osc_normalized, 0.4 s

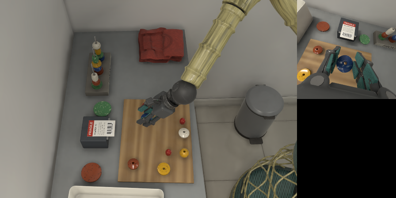R 819 2 176, 60 6 -80, 10 -99 0, 45. Base. Camera 688 595 1234, 10 -54 -84, -98 -18 -1

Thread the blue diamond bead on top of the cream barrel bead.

[0.468, -0.343, 0.130, 0.005, 0.005, -0.066, 0.29, 0.000, 0.000, 0.000]
